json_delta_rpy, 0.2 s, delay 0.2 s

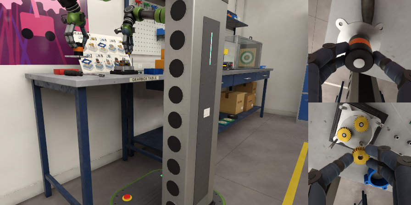R 408 -98 988, 0 0 -100, 48 -88 0, 17, tips 0 -18 145, 12 17 147, -12 16 147. L 375 225 996, 0 0 -100, 28 -96 0, 33, tips 0 26 145, 12 -23 146, -12 -24 146. Base. Camera -521 670 918, 67 -72 -20, -73 -68 1

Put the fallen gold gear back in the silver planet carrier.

{"right": {"position": {"x": 0.5, "y": -0.4, "z": -5.4}, "rotation": {"roll": 0.4, "pitch": -0.5, "yaw": 0.0}, "grip": 0.02}, "left": {"grip": 0.14}}
